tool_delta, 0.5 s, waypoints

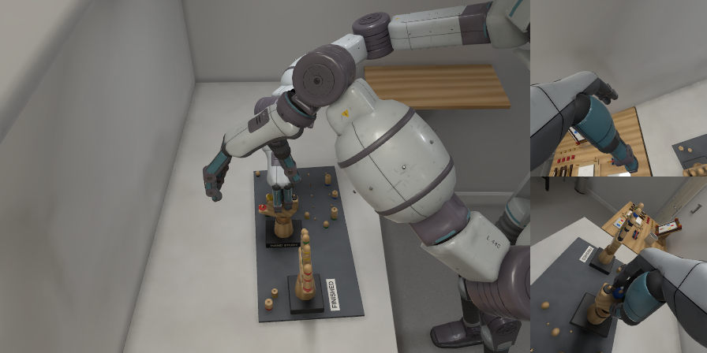R -5 1046 985, -1 100 0, -4 0 -100, 22, tips 22 36 153, 34 78 154, 9 79 154. L -51 644 655, 0 100 0, 99 0 13, 119, tips 22 14 152, 30 -130 154, 6 -130 154. Base. Camera 1215, -4 69 72, 100 5 0

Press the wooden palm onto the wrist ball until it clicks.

R500500501500500500485t503532488i497484495m499486494 L500499501500501500500 B500500500
